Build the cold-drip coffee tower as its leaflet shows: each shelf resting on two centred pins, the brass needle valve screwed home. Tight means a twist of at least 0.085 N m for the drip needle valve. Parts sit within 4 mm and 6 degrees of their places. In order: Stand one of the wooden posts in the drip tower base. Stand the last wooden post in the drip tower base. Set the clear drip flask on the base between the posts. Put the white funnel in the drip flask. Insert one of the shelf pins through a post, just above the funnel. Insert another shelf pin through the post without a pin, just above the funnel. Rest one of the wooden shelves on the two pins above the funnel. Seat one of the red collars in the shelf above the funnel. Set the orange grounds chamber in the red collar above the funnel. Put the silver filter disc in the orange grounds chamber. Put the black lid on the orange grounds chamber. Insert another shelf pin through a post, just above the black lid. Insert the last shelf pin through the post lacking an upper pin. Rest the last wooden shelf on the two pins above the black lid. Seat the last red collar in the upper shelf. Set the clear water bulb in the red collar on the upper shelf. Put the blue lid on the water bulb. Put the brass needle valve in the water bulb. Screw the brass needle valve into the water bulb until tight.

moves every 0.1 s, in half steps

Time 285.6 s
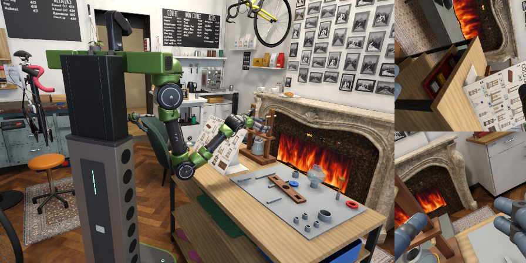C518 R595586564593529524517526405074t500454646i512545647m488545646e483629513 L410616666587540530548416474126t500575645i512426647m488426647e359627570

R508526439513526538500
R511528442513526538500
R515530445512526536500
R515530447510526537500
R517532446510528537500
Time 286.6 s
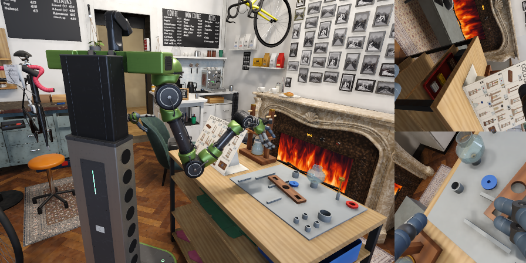C518 R602602541568573499461535415074t500454645i512545647m488545646e495626513 L410616666587540530548416473126t500575645i512426647m488426647e359627570

R522538453510530535500
R522538453510530535500
R523538454510528535500
R525540454510528537500
R525540456512528536500
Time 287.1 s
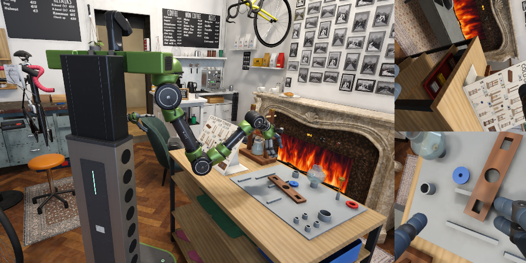C518 R607612531544589493436526428074t500454645i512545647m488545646e504622513 L410616666587540530548416473126t500575645i512426647m488426647e359627570

R525542456511528534500
R524544456511528534500
R523546454513528533500
R524546456515528533500
R522548457515530533500
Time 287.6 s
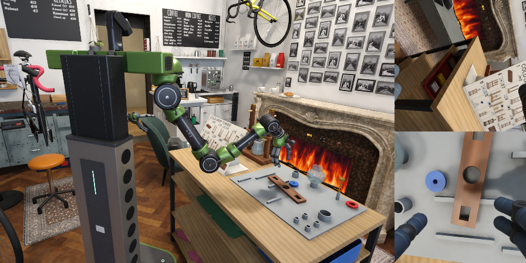C518 R612622522518598496417513446074t500454645i512545647m488545646e514617510 L410616666587540530548416473126t500575645i512426647m488426647e359627570

R522552457517528532500
R521562455516528530500
R521572455517526526500
R516574464514520518500
R510566477508512510500
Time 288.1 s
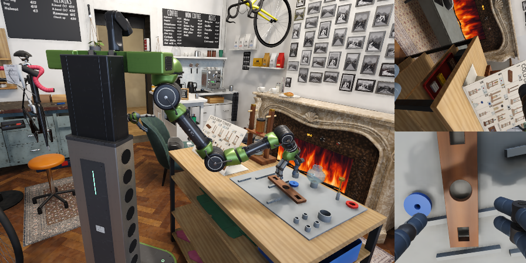C518 R617637513498600506407500464074t500454645i512545647m488545646e521613506 L410616666587540530548416473126t500575645i512426647m488426647e359627570

R502544488504506505500
hold
hold
hold
hold
R499518496
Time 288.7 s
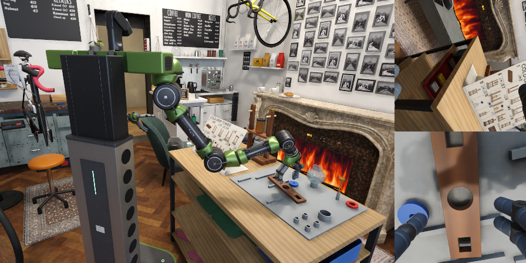C518 R617641513497600507406500465074t500454645i512545647m488545646e520613505 L410616666587540530548416473126t500575645i512426647m488426647e359627570

R499536496
R497550497
R499548496t500504500i500496500m500496500
R497544499t500505500i500495500m500495500
R497538499t500505500m500495500
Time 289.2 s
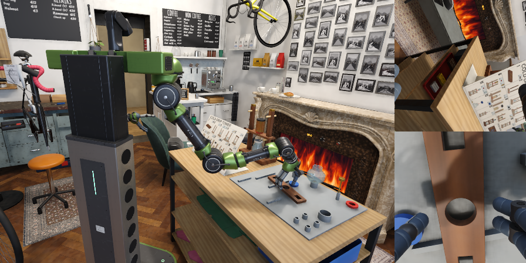C518 R617651512497600507406499465069t500457646i512543647m488542646e518615505 L410616666587540530548416473126t500575645i512426647m488426647e359627570

R497526499t500505500i500495500m500495500
Rt500505500i500495500m500495500
Rt500505500i500495500m500495500
Rt500505500i500495500m500495500
Rt500505500i500495500m500495500
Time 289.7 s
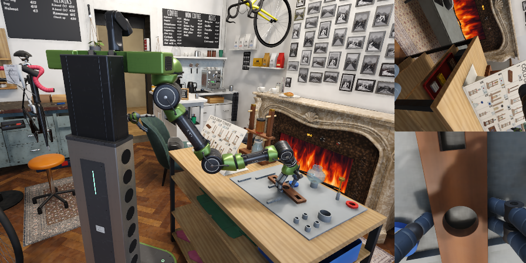C518 R617654512497600507406500465056t500463646i512537647m488536647e517615505 L410616666587540530548416473126t500575645i512426647m488426647e359627570

Rt500505500i500495500m500495500
Rt500504499i500497499m500497499
Rt500511497i500492498m500492498
Rt500519495i500486497m500486497
Rt500520495i500484497m500485497
Rt500520495i500483497m500483497
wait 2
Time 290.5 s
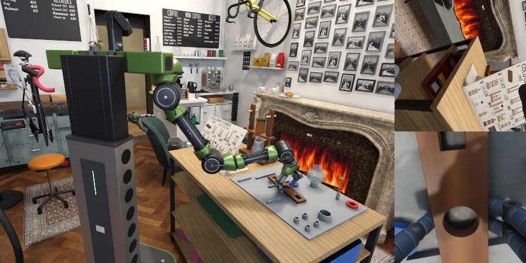C518 R617654512497600507406500465050t500467645i512534646m488534646e517615505 L410616666587540530548416473126t500575645i512426647m488426647e359627570

R497478499
R497458499
R497440499
R499432498
R505418496
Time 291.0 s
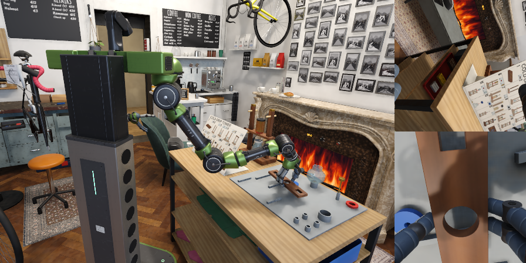C518 R617645512497600507406500465050t500467645i512534647m488534646e519614505 L410616666587540530548416473126t500575645i512426647m488426647e359627570

R513404490
R524390484498500501500
R531382479
R535376475496500500500
R538376472496502500500
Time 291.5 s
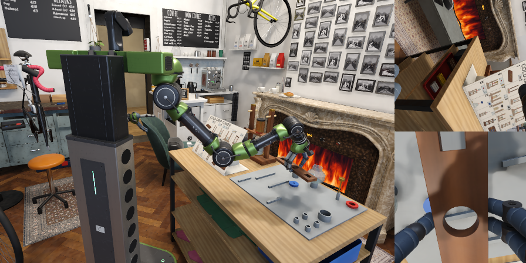C518 R623621508497600505406499465050t500467645i512534647m488534646e530605503 L410616666587540530548416473126t500575645i512426647m488426647e359627570

R539376469
R541378469497502499500
R542378466497504499500
R544378463495504498500
R544378463495504498500
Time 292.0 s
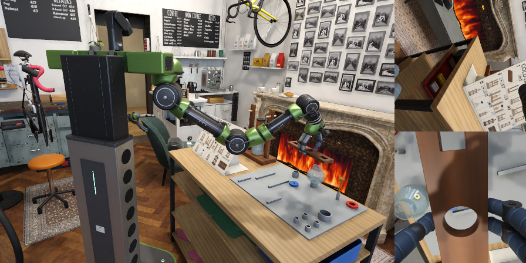C518 R633595501498600502405499468050t500467645i512534647m488534646e544588500 L410616666587540530548416473126t500575645i512426647m488426647e359627570

R544378465497504497500
R542378466497506499500
R539376469497508499500
R536374471499508498500
R533374474499508498500
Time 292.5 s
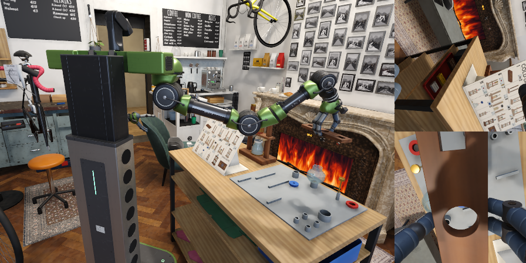C518 R643569495498600501404499472050t500467645i512534647m488534646e555563497 L410616666587540530548416473126t500575645i512426647m488426647e359627570

R529374480499508498500
R525376486499506498500
R519392488499504498500
R513414490
R506448493499502498500
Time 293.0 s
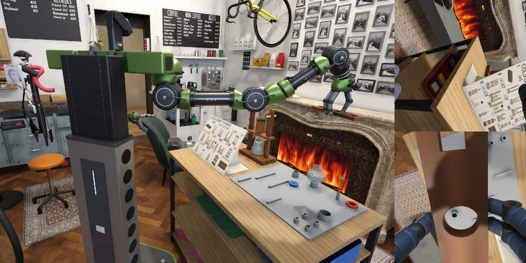C518 R648548492498600501403499476050t500467645i512534647m488534646e559537496 L410616666587540530548416473126t500575645i512426647m488426647e359627570

hold
hold
hold
hold
hold
hold
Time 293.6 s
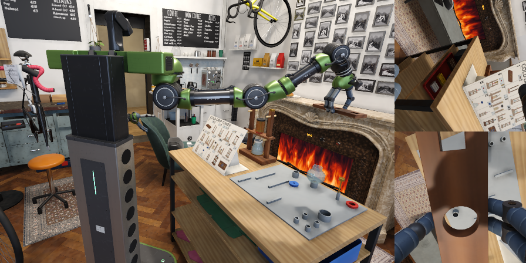C518 R649545492499600500403499476050t500467645i512534647m488534646e559533496 L410616666587540530548416473126t500575645i512426647m488426647e359627570

hold
R495496498
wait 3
B504504503
B512511508
B521519514
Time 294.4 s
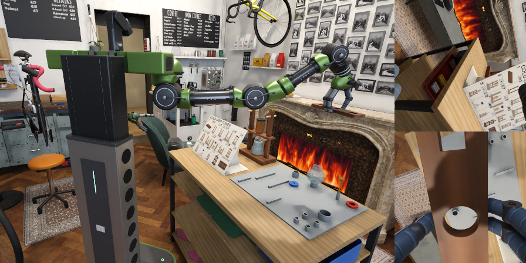C518 R648545496499600501403499475050t500467645i512534647m488534646e557534500 L407615668586540531548416474126t500575645i512426647m488426647e357627572

B529526519
B536533524
B541538528
R496496501 B544541531
B546543532
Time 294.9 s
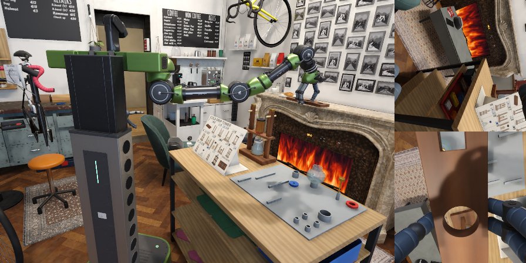C518 R636544546499600500406499466050t500467645i512534647m488534646e546534540 L380616693583540539550416479126t500575645i512426647m488426647e339627592

B547544532
B546544532
B544541530
B540537528
B535532524
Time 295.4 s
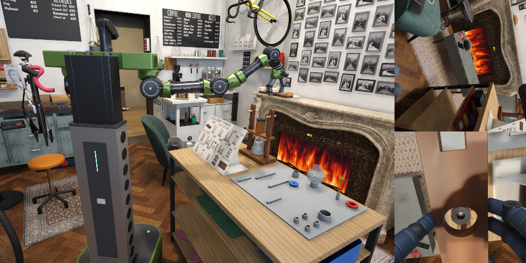C518 R615544603499600500411499455050t500467645i512534647m488534646e526533586 L343616719578540549552416485126t500575645i512426647m488426647e315627613

B528526519
B520519514
B512511509
hold
hold
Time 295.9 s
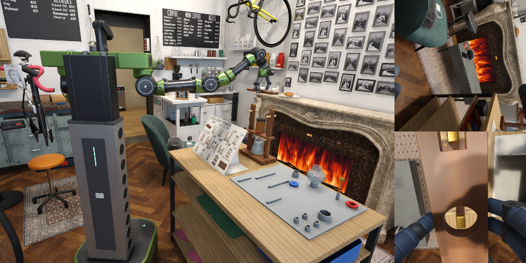C518 R604544624499600500413499451050t500467645i512534647m488534646e517533603 L328616728576540552553416487126t500575645i512426647m488426647e305627621

R507522491 B500500500
R505542491
R505564491
R506576489500502500500
R507576486
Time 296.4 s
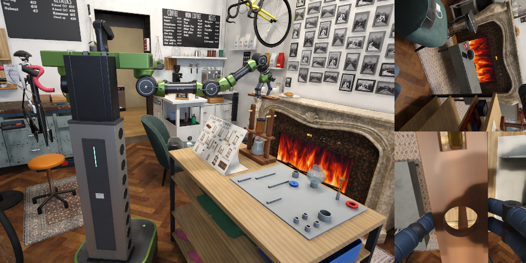C518 R606552622499600500413499451050t500467645i512534647m488534646e517540602 L328616728575540552553416487126t500575645i512426647m488426647e305627621

R506566487
R501546491
R498530494
R495514498
R496504500
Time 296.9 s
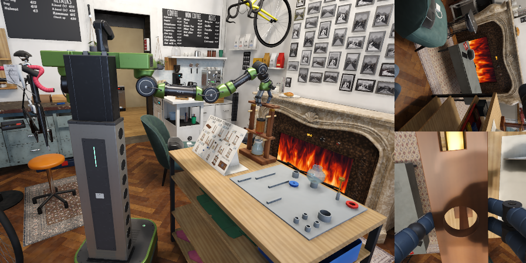C518 R608565621499600500412499452050t500467645i512534647m488534646e517548601 L328616728575540552553416487126t500575645i512426647m488426647e305627621

hold
hold
hold
R495502498
R493506498
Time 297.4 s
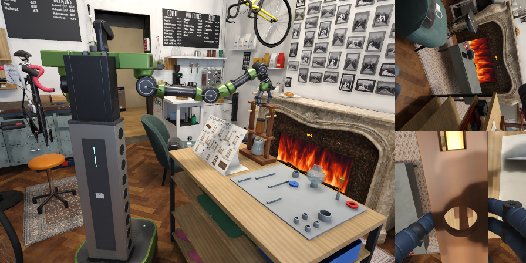C518 R607566621499600500412499452050t500467645i512534647m488534646e517549602 L328616728575540552553416487126t500575645i512426647m488426647e305627621

R493512498
R495512498
R497516497
R497520497
R497524497
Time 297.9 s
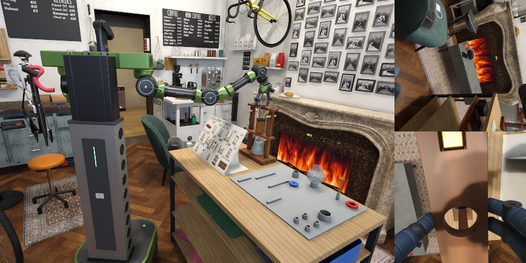C518 R607570621499600500412499452050t500467645i512534647m488534646e516552602 L328616728575540552553416487126t500575645i512426647m488426647e305627621

R497526497
R497530499
R497530499
R497526499
R497518497
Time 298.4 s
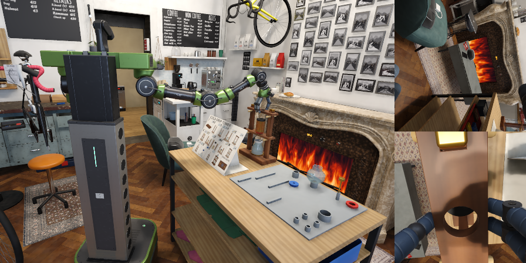C518 R607576621499600500412499452050t500467645i512534647m488534646e515557601 L328616728575540552553416487126t500575645i512426647m488426647e305627621

hold
R497502497502500499500
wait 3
Rt500509499i500491499m500491499
Rt500499500i500499500m500499500
Rt500499500i500501500m500501500
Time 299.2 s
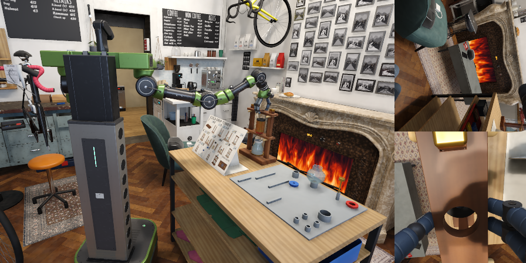C518 R607577621499600501412499452052t500466645i512534647m488534646e515558601 L328616728575540552553416487126t500575645i512426647m488426647e305627621

Rt500498500i500503500m500503500
Rt500497500i500504500m500504500
R497496499t500492500i500508500m500508500
R497480499i500506500m500506500
R497462497499500498500
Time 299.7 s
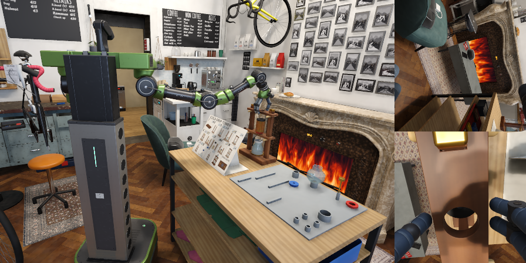C518 R607577621499600501412499452066t500458645i512541647m488541647e515558601 L328616728575540552553416487126t500575645i512426647m488426647e305627621

R493450498500498494500
R487446499500498489500
R475446503501498480500
R465446505502498471500
R452448508504500466500
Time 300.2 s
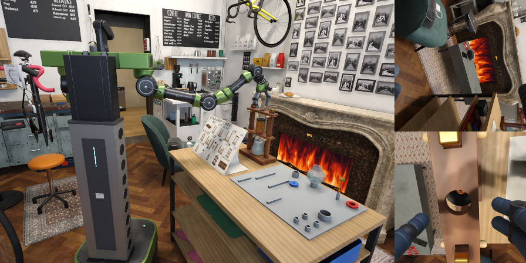C518 R604566622510600501413509451069t500456645i512542647m488542646e514562602 L328616728575540552553416487126t500575645i512426647m488426647e305627621

R445450509508502467500
R447456508509502473500
R455464507508502482500
R472476505
hold
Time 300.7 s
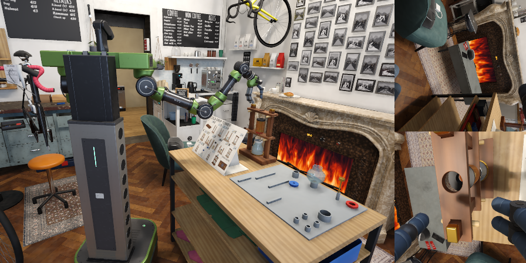C518 R595557624528596506416528453069t500456645i512542647m488542646e509574603 L328616728575540552553416487126t500575645i512426647m488426647e305627621

hold
hold
hold
hold
B497498500
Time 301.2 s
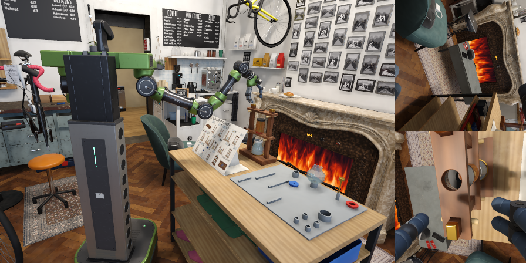C518 R595557624528596506416528453069t500456645i512542647m488542646e509574603 L328616728575540552553416487126t500575645i512426647m488426647e305627621

B493495500
B487492501
B482489501
B477485500
R498498494 B472482500
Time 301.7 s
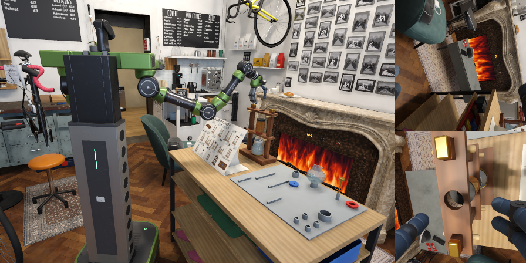C518 R600557614528596506416528453069t500456645i512542647m488542646e514574595 L333616718575540552553416487126t500575645i512426647m488426647e309627613

B467479501
B463476501
B459473501
B455471501
B452469501
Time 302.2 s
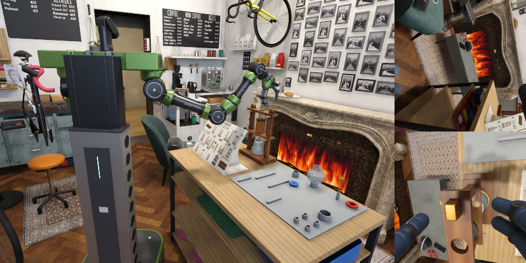C518 R613557592528596506416527453069t500456645i512542647m488542646e526574573 L346616695575540553553416487126t500575645i512426647m488426647e321627591

B449467501
B446465502
B444463502
B442462501
B441462501
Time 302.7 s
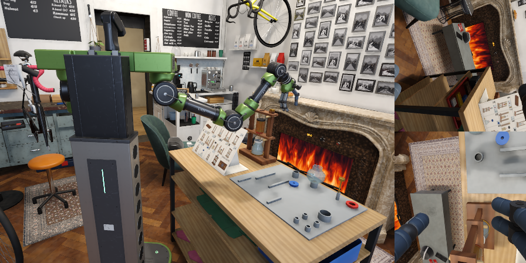C518 R631557562528596506417527452069t500456645i512542647m488542646e544574543 L363616663575540553553416488126t500575645i512426647m488426647e339627559

B440461502
B440461502
B439461501
B440461501
B441462502
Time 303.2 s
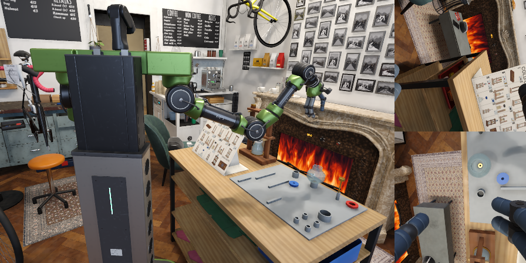C518 R651557529528596506417528452069t500456645i512542647m488542646e564574510 L382616628575540554553416488126t500575645i512426647m488426647e359627525

B442463502
B444464501
B447465501
B449467501
B452469502
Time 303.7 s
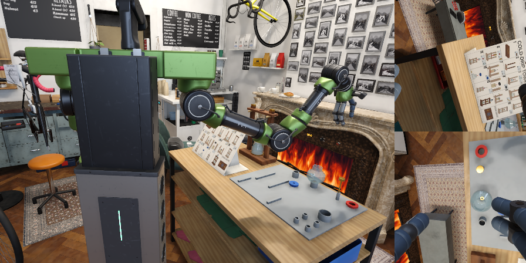C518 R669557499528596507417527451069t500456645i512542647m488542646e582574479 L400616597574540554553416488126t500575645i512426647m488426647e377627493

B456471502
B460474501
B464477500
B468479501
B473482501
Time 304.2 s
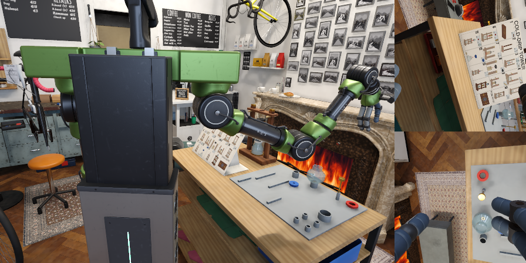C518 R681557480528596507417528451069t500456645i512542647m488542646e595574458 L411616576574540554553416489126t500575645i512426647m488426647e390627471

B478486500
B482489500
B487492501
B493496501
hold
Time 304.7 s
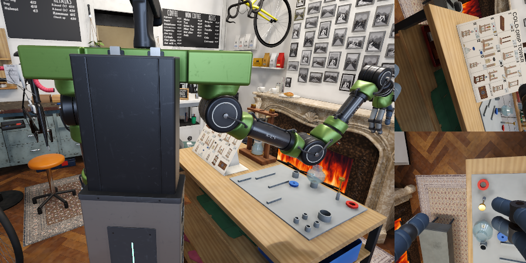C518 R685557472528596507417528451069t500456645i512542647m488542646e600574450 L415615568574540554553416489126t500575645i512426647m488426647e395627462

hold
hold
hold
hold
hold
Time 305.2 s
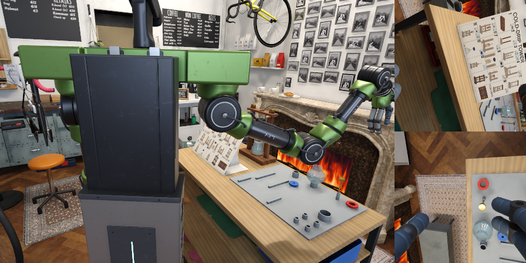C518 R685557473528596507417527451069t500456645i512542647m488542646e600574449 L415616569574540554553416489126t500575645i512426647m488426647e395627462

hold
hold
hold
hold
hold
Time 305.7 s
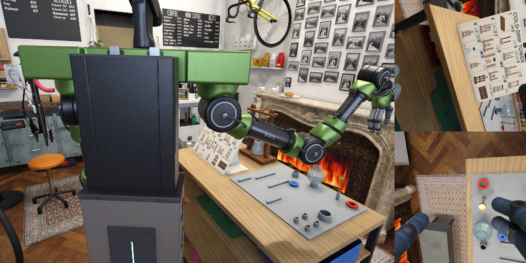C518 R685557473528596507417528451069t500456645i512542647m488542646e600574449 L415616569574540554553416489126t500575645i512426647m488426647e395627462

R497526499
R497556503499498503500t500501500m500499500
R497592508498494505500t500506500i500496500m500496500
R498612512497490510500t500502500i500498500m500498500
R498628512496488512500t500507500i500494500m500494500
